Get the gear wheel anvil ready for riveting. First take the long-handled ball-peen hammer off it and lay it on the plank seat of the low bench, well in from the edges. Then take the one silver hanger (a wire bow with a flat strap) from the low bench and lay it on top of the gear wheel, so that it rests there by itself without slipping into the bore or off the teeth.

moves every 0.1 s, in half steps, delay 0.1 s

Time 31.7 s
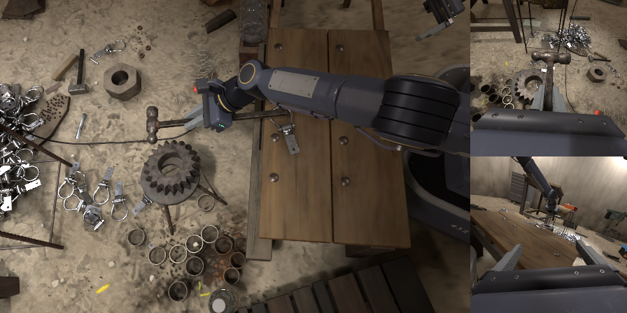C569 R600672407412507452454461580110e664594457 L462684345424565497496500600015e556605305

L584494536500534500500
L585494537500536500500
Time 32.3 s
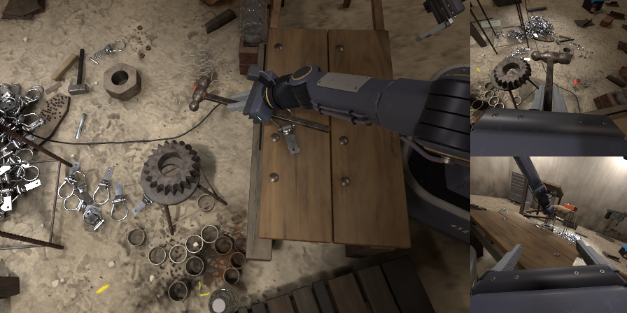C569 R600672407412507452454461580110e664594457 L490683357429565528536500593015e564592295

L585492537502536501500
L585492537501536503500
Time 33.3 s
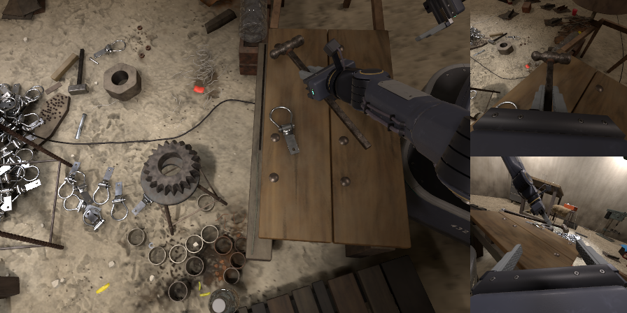C569 R600672407412507452454461580110e664594457 L537681377463564567587500548015e567590281

L571520526500528500500
L550540518500520500500
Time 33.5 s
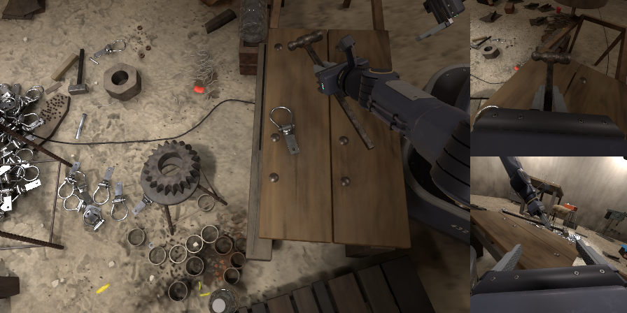C569 R600672407412507452454461580110e664594457 L544681380470564571592500539015e566591280

L528548508
L511546502503504499500
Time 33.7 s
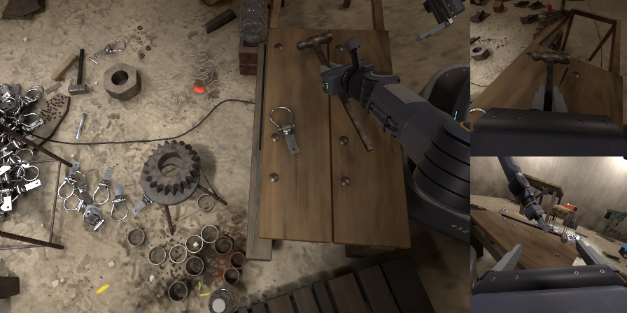C569 R600672407412507452454461580110e664594457 L551688382477564573595500530015e563596281

L501536498
L499526497
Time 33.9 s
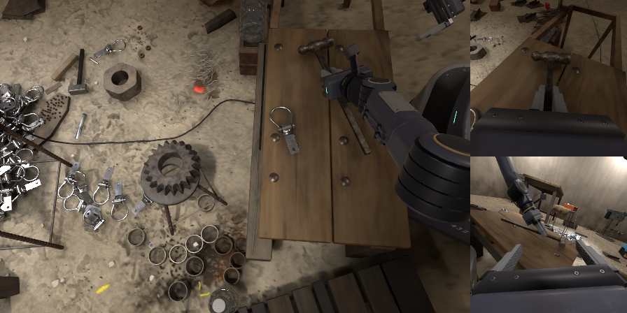C569 R600672407412507452454461580110e664594457 L551693382477564574596500530015e560603280

hold
L500500500
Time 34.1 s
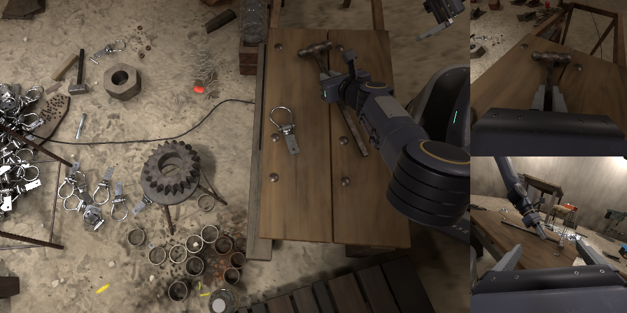C569 R600672407412507452454461580110e664594457 L551695382477564574596500530015e558607280

hold
L501496498
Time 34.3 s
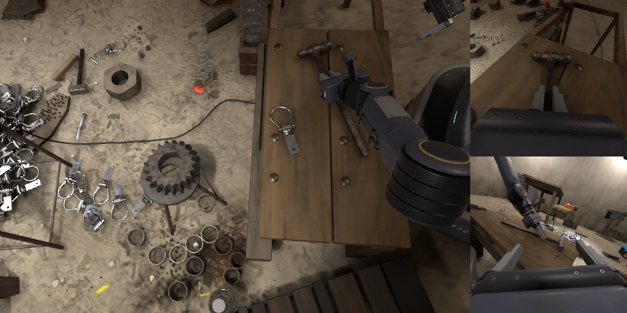C569 R600672407412507452454461580110e664594457 L551696382477564573595500530015e558607280

L501498498500500500521
hold
hold
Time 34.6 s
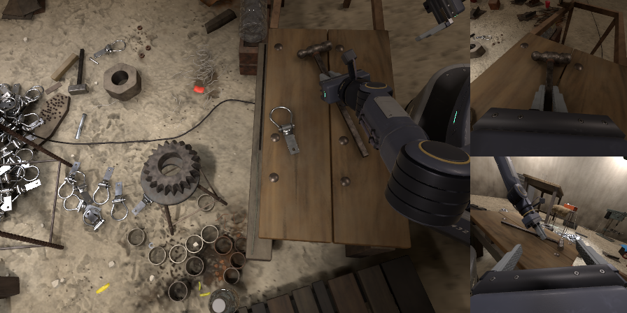C569 R600672407412507452454461580110e664594457 L551696382477564573595500530015e558607280

hold
hold
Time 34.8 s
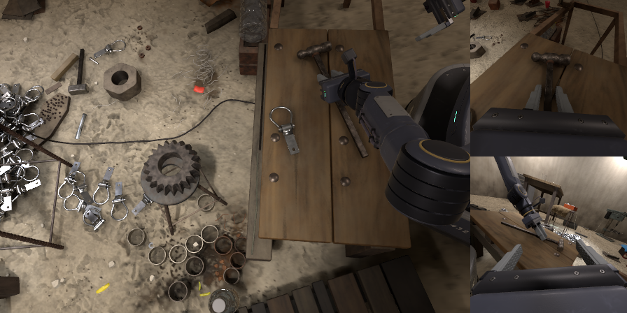C569 R600672407412507452454461580110e664594457 L551695382477564573596500530036e558607280

hold
hold
hold
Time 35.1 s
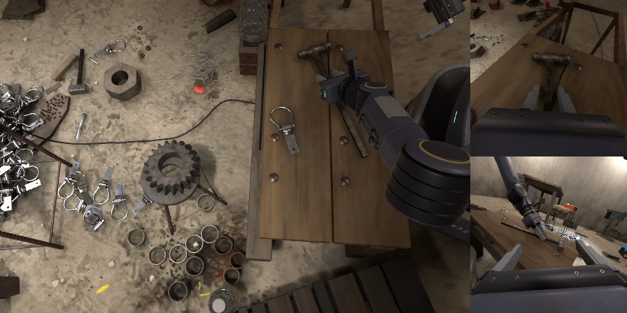C569 R600672407412507452454461580110e664594457 L551695382477564573596500530036e558607280

L501486498
L501472498
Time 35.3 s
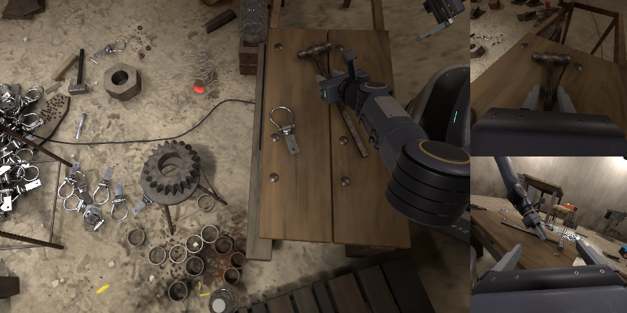C569 R600672407412507452454461580110e664594457 L551695382477564573595500530036e558607280

L500454496
L498444489500500500506
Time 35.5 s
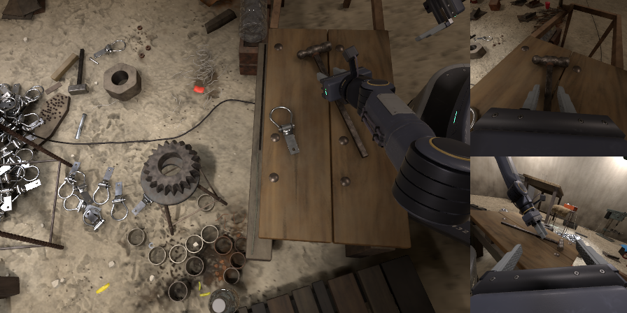C569 R600672407412507452454461580110e664594457 L551692382477564573595500530036e559604280

L483448468498500499500
L465462443496500500512
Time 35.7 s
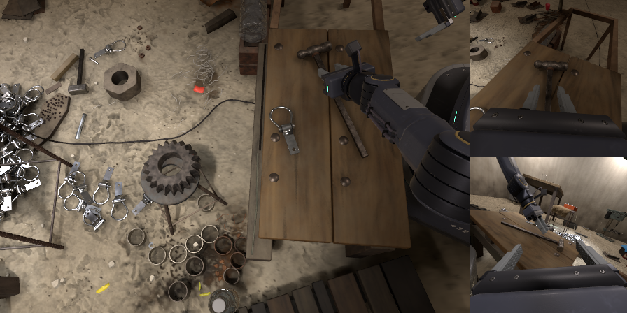C569 R600672407412507452454461580110e664594457 L551685380477564573595500530036e563598279

L452482427494502498500
L448498422494502498515
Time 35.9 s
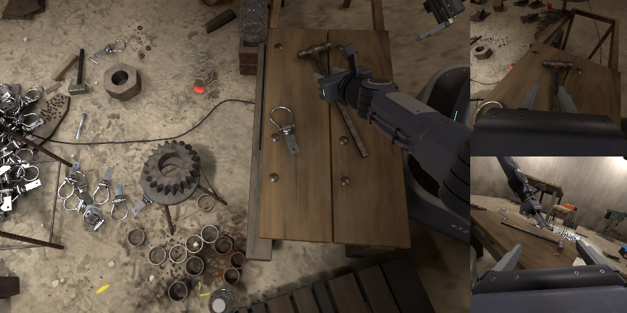C569 R600672407412507452454461580110e664594457 L546682373477566572595500530047e568592275

L447508419494502498500
L447508419494502498506
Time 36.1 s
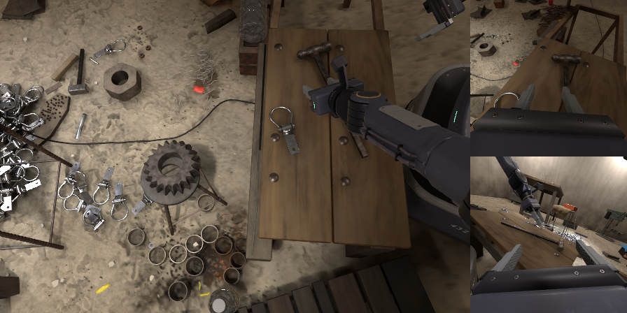C569 R600672407412507452454461580110e664594457 L540683364479567571596500529055e571591269

L447508419492502497500
L449508420492500497505e517504470
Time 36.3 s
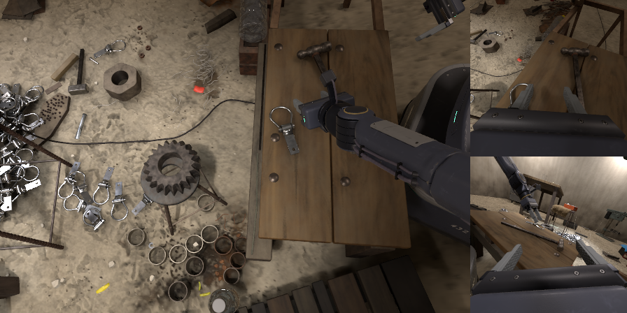C569 R600672407412507452454461580110e664594457 L534684356480569569596500528061e574591265

L455506429494500498500
L460506439496500500500
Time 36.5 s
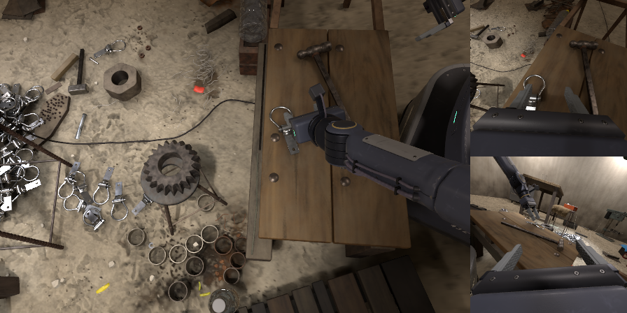C569 R600672407412507452454461580110e664594457 L529685347480571567596500528066e576591262

L470502457496502500500
L482502472
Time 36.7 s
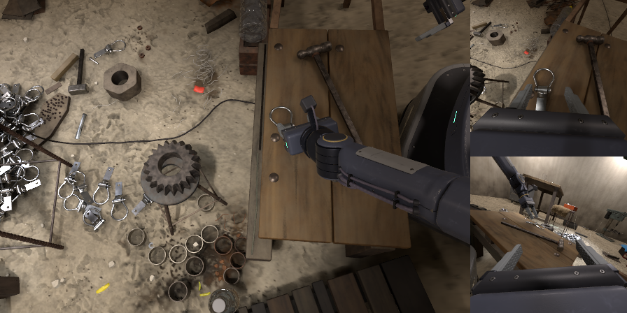C569 R600672407412507452454461580110e664594456 L525685341481572566596500528066e577592259

L491500487
L498500496500500500503
